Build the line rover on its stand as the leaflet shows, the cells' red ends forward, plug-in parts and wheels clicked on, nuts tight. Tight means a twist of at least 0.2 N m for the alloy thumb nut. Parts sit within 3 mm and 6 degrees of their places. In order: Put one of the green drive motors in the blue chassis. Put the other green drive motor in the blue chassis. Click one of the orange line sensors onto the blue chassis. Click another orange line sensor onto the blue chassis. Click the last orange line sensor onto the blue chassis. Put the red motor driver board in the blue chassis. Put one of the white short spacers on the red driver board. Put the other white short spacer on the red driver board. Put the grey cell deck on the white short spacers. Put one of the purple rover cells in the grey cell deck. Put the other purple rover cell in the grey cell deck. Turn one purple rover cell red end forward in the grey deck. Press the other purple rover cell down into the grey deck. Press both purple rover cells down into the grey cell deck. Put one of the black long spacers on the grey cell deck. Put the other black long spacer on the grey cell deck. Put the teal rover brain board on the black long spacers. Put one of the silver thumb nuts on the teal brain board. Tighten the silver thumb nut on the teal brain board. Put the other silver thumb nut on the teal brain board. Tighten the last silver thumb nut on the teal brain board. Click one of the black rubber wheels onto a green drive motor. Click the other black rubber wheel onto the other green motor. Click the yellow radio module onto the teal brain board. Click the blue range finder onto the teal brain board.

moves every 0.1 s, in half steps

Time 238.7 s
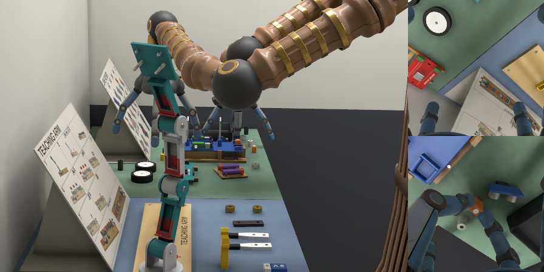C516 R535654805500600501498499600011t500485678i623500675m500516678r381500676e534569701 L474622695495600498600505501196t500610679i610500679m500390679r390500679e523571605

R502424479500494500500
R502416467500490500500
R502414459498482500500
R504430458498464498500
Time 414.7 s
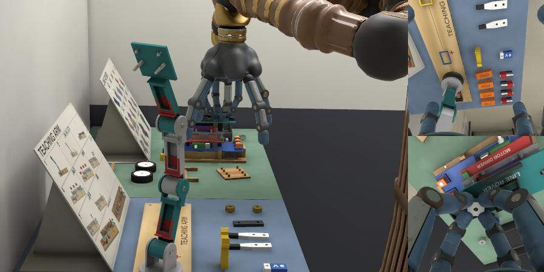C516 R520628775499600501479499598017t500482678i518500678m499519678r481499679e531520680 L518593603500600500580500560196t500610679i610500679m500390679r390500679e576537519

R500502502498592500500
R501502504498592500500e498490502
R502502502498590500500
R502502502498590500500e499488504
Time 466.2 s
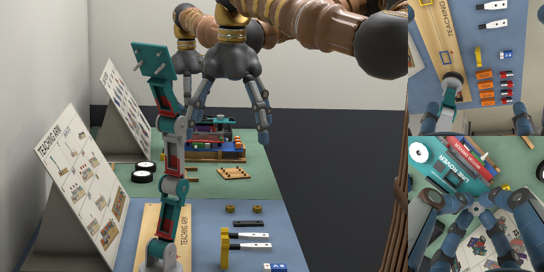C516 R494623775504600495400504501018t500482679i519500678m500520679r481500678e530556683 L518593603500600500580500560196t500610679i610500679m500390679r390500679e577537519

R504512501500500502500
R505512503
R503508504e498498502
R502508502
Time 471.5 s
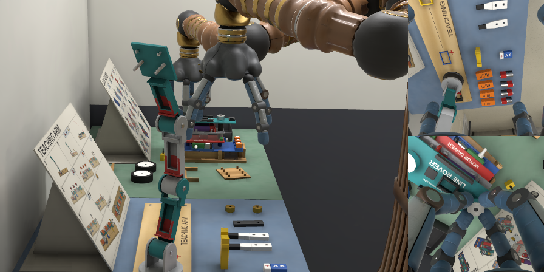C516 R494628775500600500402500520017t500481678i519500679m500518679r482500678e533558679 L518593603500600500580500560196t500610679i610500679m500390679r390500679e577537519

R502498502500594500500e494472499
R502498502500594500500
R502498502500594502500
R502498502500592502500e496478501
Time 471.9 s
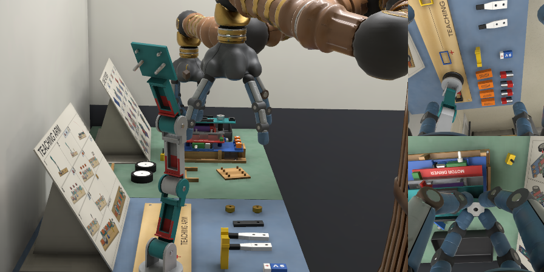C516 R494628775500600500440500580017t500481678i519500679m500518679r482500678e532553679 L518593603500600500580500560196t500610679i610500679m500390679r390500679e577537519

R502498502500592500500
R502498502500594500500
R502498502500594500500e496480501
R502498502500594500500
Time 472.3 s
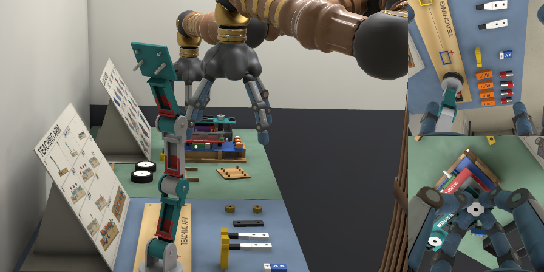C516 R494628775500600500508500600017t500481678i519500679m500518679r482500678e531548679 L518593603500600500580500560196t500610679i610500679m500390679r390500679e577537519

R500498502500594502500
R502498502500594502500e498482500
R502498502500594500500
R502498502500592500500
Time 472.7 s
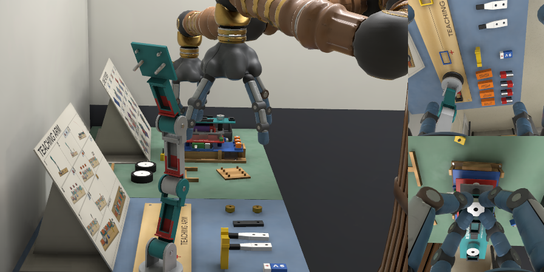C516 R494628775500600500573500569017t500481678i519500679m500518679r482500678e531544679 L518593603500600500580500560196t500610679i610500679m500390679r390500679e577537519

R503498504500592500500e496484503
R503498504500594500500
R502498502500594500500
R502498502500594500500e498484500
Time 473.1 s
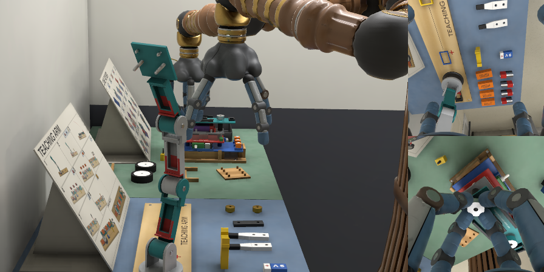C516 R494628775500600500600500504017t500481678i519500679m500518679r482500678e530541679 L518593603500600500580500560196t500610679i610500679m500390679r390500679e577537519

R502498502500594500500
R502498502500594500500m499483490r516498491
R502498502500594500500e497488505
R502498502500592500500
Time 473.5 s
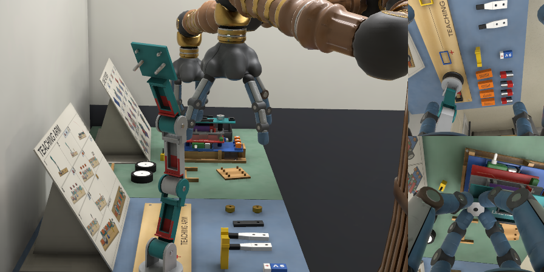C516 R494628775500600500577500436017t500481678i519500679m500518679r482500678e530538680 L518593603500600500580500560196t500610679i610500679m500390679r390500679e577537519

R502500502500578500500
R502498502500542500500
hold
hold
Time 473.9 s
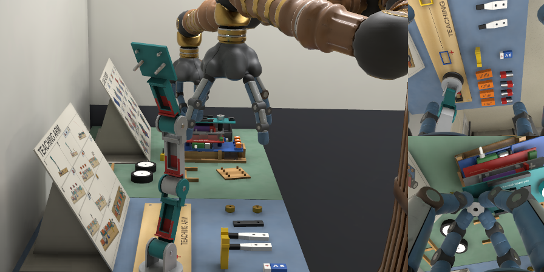C516 R494629775500600500549500413017t500481678i519500679m500518678r481500678e530537680 L518593603500600500580500560196t500610679i610500679m500390679r390500679e577537519

Rt500510495i485500492m500486492r514499492
Rt500504498i494500497m500494497r506500497
Rt500499500i501500500m500501500r499500500
Rt500499500i501500500m500501500
Rt500498500i502500500m500501500r499500500
Rt500498499i502500499m500502499r498500499
Rt500497499i503500499m500503499r497500499
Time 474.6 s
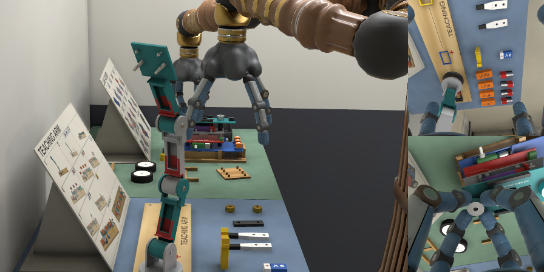C516 R494628775500600500550500413023t500478678i521500678m500521678r479500678e530537680 L518593603500600500580500560196t500610679i610500679m500390679r390500679e577537519

Rt500498500
Ri503500501m500503501
R503494504r498500501
R503488504500498500500
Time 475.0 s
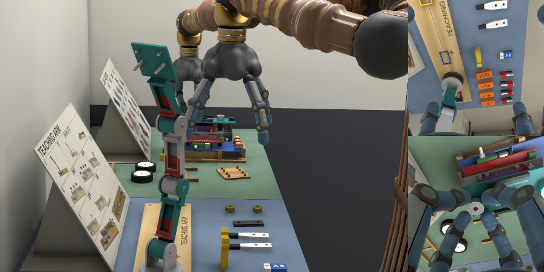C516 R494628775500600500550500413028t500476679i524500679m500524679r476500678e530537680 L518593603500600500580500560196t500610679i610500679m500390679r390500679e577537519

R502490502500468500500t500499500e500496500
R502496502500430500500
R502498502500412500500e502508498
R502500502500408500500
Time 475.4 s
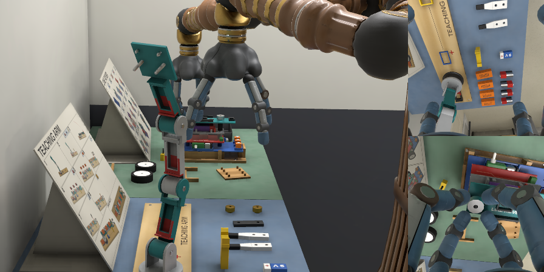C516 R494627775500600500587500450029t500475679i525500679m500524679r476500679e530537679 L518593603500600500580500560196t500610679i610500679m500390679r390500679e577537519

R502500502498406500500e500512500
R503500504498406500500
R501498504500408502500e502510498
R502498502500408502500
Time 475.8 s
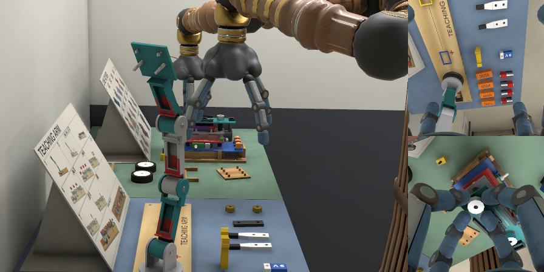C516 R494627775500600500598500520029t500475679i525500679m500524679r476500679e530540679 L518593603500600500580500560196t500610679i610500679m500390679r390500679e577537519

R502498502500406500500e500514502
R502500502500406500500
R503502504500408500500e499512504
R503500504500408500500
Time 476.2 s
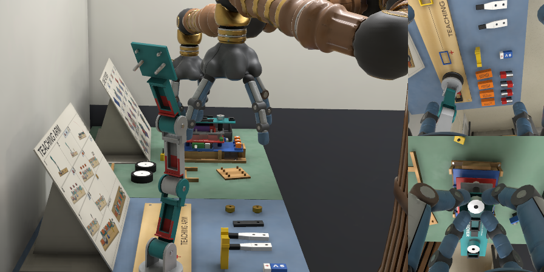C516 R494627775500600500560500580029t500475679i525500679m500524679r476500679e531542679 L518593603500600500580500560196t500610679i610500679m500390679r390500679e577537519

R502498502500408500500
R502500502500408500500e502518500
R502500502498408500500
R502498502500406500500e500512502
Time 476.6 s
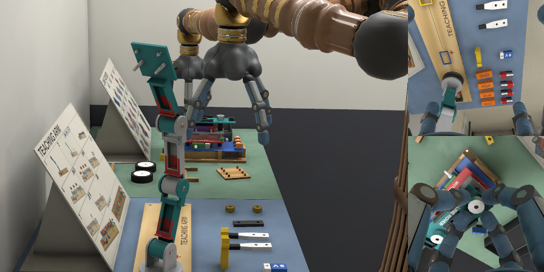C516 R494627775500600500492500600029t500475679i525500679m500524679r476500679e531546679 L518593603500600500580500560196t500610679i610500679m500390679r390500679e577537519

R502500502500406500500
R502500502500408500500
R503500504500408500500e501520504
R502498502500408500500
